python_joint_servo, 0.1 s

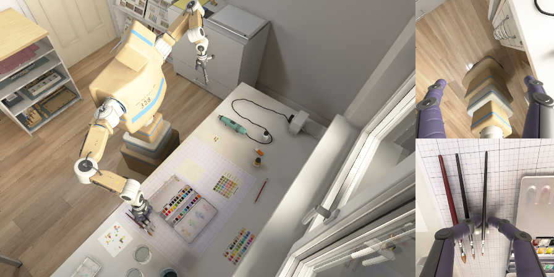R joints 105 77 -114 88 -74 1 33, 345 -560 18, 7 -3 -100, 37 93 0, 9, tips 0 -13 146, 0 12 146. L joints 150 58 -125 141 -79 29 -53, 264 344 176, 0 0 -100, 77 -64 0, 126, tips 0 75 146, 0 -74 147. Torso joints 394. Base. Camera 775 -842 1406, -19 51 -84, 92 39 2
right.servo_j([1.838, 1.343, -1.988, 1.543, -1.290, 0.011, 0.576])
right.gripper.move(0.009)
right.move_thumb(0.000, -0.013, 0.146)
right.move_index(0.000, 0.012, 0.146)
left.servo_j([2.623, 1.018, -2.179, 2.459, -1.374, 0.511, -0.933])
left.gripper.move(0.126)
left.move_thumb(0.000, 0.075, 0.146)
left.move_index(0.000, -0.074, 0.147)
torso.move(0.394)
base.move(0.000, 0.000, 0.000)

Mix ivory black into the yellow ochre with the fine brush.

right.servo_j([1.836, 1.344, -1.989, 1.540, -1.287, 0.012, 0.572])
right.gripper.move(0.001)
right.move_thumb(0.000, -0.008, 0.146)
right.move_index(0.000, 0.008, 0.146)
